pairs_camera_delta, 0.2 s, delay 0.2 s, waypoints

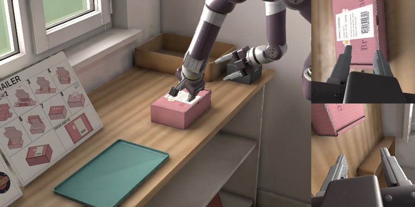R 252 -128 1921, -72 26 64, -44 -89 -14, 60. L 108 -38 1780, -6 41 91, 59 75 -30, 40. Base. Camera 877, -2 -90 -44

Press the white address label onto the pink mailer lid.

R: position x=+0 y=+0 z=+0 rotation rx=+0.7 ry=-0.3 rz=+0.5 | L: position x=-7 y=-18 z=-77 rotation rx=+0.1 ry=+0.4 rz=-0.1 grip=+20 | base forward=+0 left=+0 turn_left=+0.0
